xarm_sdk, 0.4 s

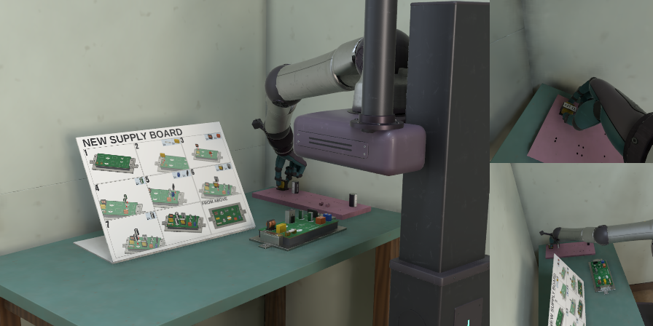R 749 -331 42, 30 4 -95, 12 -99 0, 10, tips 15 29 124, 15 64 125, 6 44 69, -10 41 61, -21 40 56. Base. Camera -822 1010 513, 78 -59 -20, -60 -80 0
arm.set_servo_cartesian([749.2, -330.6, 42.4, 180.0, -17.6, 6.9])
arm.set_gripper_position(90)
arm.move_thumb(15.0, 28.7, 124.3)
arm.move_index(15.2, 64.2, 125.4)
arm.move_middle(6.3, 43.5, 68.6)
arm.move_ring(-9.7, 41.1, 61.1)
arm.move_little(-21.4, 39.7, 55.5)
base.move(0.0, 0.0, 0.0)

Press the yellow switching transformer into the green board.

arm.set_servo_cartesian([704.8, -301.7, 94.9, 179.9, -17.7, 0.7])
arm.set_gripper_position(0)
arm.move_thumb(15.1, 33.2, 123.4)
arm.move_index(15.7, 59.9, 124.5)
arm.move_middle(6.2, 43.5, 68.4)
arm.move_ring(-9.8, 41.3, 61.5)
arm.move_little(-21.1, 39.6, 56.2)
base.move(0.0, -0.1, 0.0)
